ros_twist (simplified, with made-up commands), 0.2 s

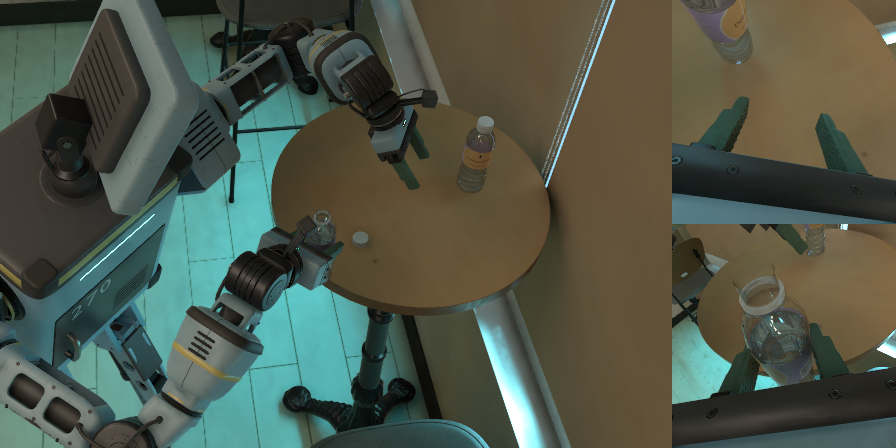R 382 222 1220, -3 90 -44, 100 3 0, 49. L 414 485 1201, 51 18 -84, 31 -95 -1, 72. Camera 872 -575 2379, -33 56 -77, 82 57 6

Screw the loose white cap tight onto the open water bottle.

right_twist: {linear: {x: 0.000, y: 0.000, z: 0.000}, angular: {x: 0.00, y: 0.00, z: 0.00}}
right_gripper: {position: 0.047}
left_twist: {linear: {x: -0.028, y: -0.159, z: -0.048}, angular: {x: -0.21, y: 0.62, z: 0.05}}
left_gripper: {position: 0.069}
